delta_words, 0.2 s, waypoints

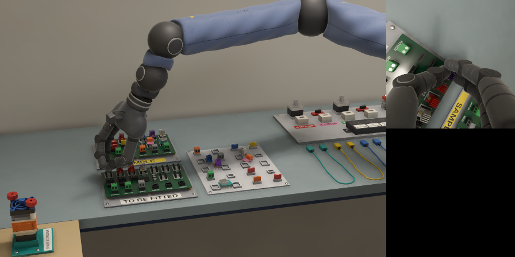R -225 721 1489, -46 89 2, -64 -35 69, 0, tips 0 -11 175, 15 -2 173, -15 15 179. Base. Camera 774, 0 39 92, 100 1 0

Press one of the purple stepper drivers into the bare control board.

R down 8 away 3 tipnear 1t500527484i500487493m500469484 B500500500
